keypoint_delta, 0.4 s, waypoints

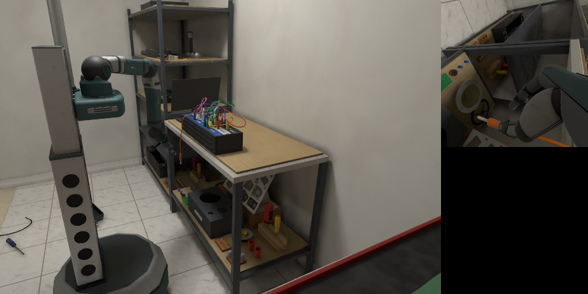R -289 675 1707, 61 77 16, -31 6 95, 12, tips 15 28 124, 15 66 126, 7 44 75. Base. Camera 1339, 0 35 94, 100 0 0

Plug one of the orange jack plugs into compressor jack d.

R535525508495504500502500493t500501500i500500500m500500500 B500500500
